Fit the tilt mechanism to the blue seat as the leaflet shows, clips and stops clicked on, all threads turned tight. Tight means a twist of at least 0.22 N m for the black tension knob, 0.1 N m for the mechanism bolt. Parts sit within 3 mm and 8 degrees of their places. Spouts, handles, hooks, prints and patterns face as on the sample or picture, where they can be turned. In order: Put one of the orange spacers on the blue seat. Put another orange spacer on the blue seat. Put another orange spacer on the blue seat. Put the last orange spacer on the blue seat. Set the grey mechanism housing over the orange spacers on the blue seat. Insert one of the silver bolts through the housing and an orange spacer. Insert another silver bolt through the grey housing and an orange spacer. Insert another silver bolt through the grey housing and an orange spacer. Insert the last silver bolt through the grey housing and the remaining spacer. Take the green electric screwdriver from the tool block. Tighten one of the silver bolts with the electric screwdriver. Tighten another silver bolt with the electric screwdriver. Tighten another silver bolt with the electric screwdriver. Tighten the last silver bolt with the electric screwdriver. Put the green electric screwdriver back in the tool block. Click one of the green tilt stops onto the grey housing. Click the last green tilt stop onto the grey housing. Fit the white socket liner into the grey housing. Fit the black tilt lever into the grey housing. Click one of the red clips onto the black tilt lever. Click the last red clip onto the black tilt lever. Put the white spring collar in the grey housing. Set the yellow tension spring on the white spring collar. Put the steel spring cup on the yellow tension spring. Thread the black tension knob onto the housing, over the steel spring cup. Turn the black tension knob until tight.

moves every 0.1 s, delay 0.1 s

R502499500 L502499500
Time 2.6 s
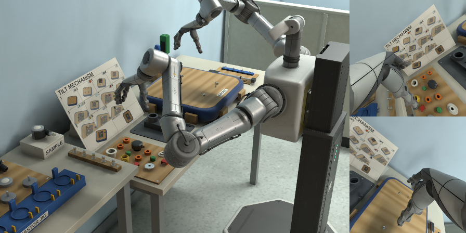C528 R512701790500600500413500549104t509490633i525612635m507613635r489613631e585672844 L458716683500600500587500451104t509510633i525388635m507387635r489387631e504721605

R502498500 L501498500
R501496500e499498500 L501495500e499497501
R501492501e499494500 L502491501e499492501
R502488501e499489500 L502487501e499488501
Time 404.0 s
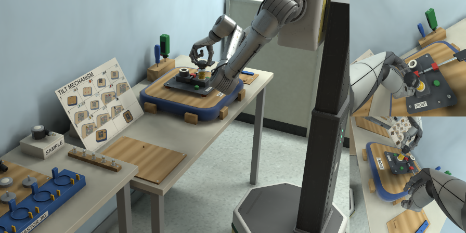C528 R585732849500600499402500480026t515529634i526572636m507572635r489543571e689664888 L529727812500600500595500468041t514479634i525422635m507423635r489454560e548710722

L501503499t500479495
Lt500479495
L500501498t500479496
Lt500479496
Lt500479495
Lt502467490i498517496m500516494
L501501499t505451480i497525492m499524490r500500501
L501501499500509500500t505449478i497527492m499525490
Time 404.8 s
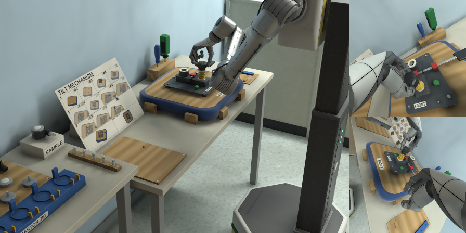C528 R585732849500600500402500480026t515529634i526572636m507572635r489543571e689664888 L530728812500600500595500468040t514479634i525422635m507423635r489454560e549710722

L500501499500530500500t506448477i497528491m499527489r500499500e475490474
L500501499500547500500t505449477r500500499
L500501498500553499500t505448477
L500501498500554499500t505448477e454465463
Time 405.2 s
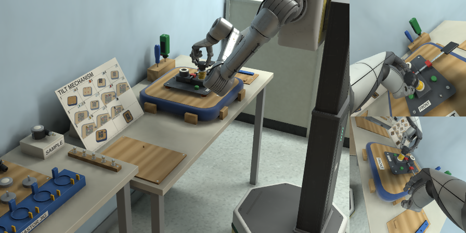C528 R585732849500600500402500480026t515529634i526572636m507572635r489543571e689664888 L530728812499600499576500435039t514478634i526423635m506424635r489453561e540706712

L501501498500555499500t505449477
L501501498501554499500t505448476
L501501498501554499500t505448476
L501501497500554499500t505448476
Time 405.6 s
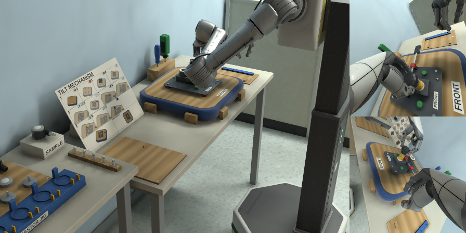C528 R585732849500600500402500480026t515529634i526572636m507572635r489543571e689664888 L530728812499600499507499400039t514478634i526423635m506424635r489454560e521690701

L500501497500554499500t505448477e468448521
L500501497500554499500t505449477
L500501497500553499500t505449477
L500501497499553499500t505449477
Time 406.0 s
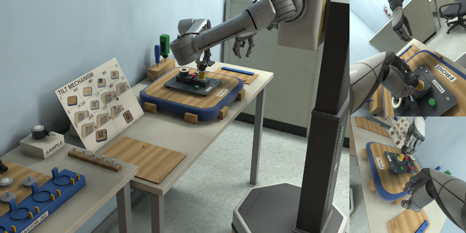C528 R585732850500600499402500480026t515529634i526572636m507572635r489543571e689664888 L530728812499600500434499425039t514478634i526422635m506423635r489454560e507668708

L500501498499554499500t505449477i496529491
L500501498499554500500t505449477
L500501497499555500500t505449477
L500501497499555500500t505449476
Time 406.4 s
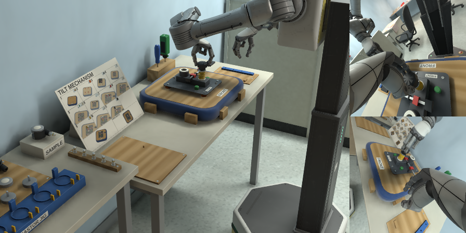C528 R585732849500600500402500480026t515529634i526572636m507572635r489543571e689664888 L530728812500600501400500493039t514477634i525422636m506423635r489454560e508661729

L500501498499554500500t505449476
L500500498499554501500t504449476e517480546
L500500498500554501500t504449476e513465544
L500500498500554501500t504449476e512460539
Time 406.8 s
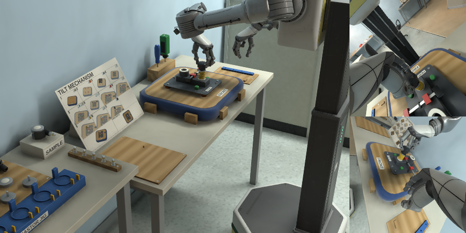C528 R585732849500600500402500480026t515529634i526572636m507572635r489543571e689664888 L530728812501600501425500566039t514478634i525422636m505423635r489454560e514656748

L500500498500553501500t504449476e512472531
L499500498499544501500t504449476
L499500498499523500500t504449477
L500500498500506500500t504449476
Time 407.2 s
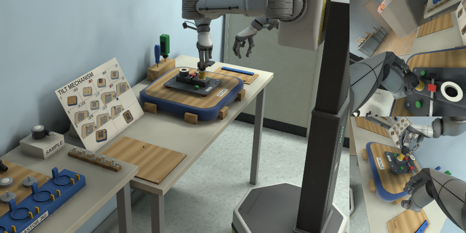C528 R585732850500600500402500480026t515529634i526572636m507572635r489543571e689664888 L530728812500600500490500600039t514478634i525422636m505423635r489454560e518644760

Lt504449476
Lt504449476
Lt501469491i499516496m501515495
Lt500497500i500502500m500502500
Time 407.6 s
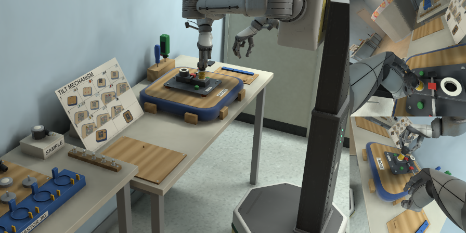C528 R585732849500600499402500480026t515529634i526572636m507572635r489543571e689664888 L530728812500600500496500600039t514478634i525422636m505423635r489454560e518643761

Lt500501500i500499500m499500500
Lm500499500
Lt500499500i499499500
L500500499t500499500m500499500
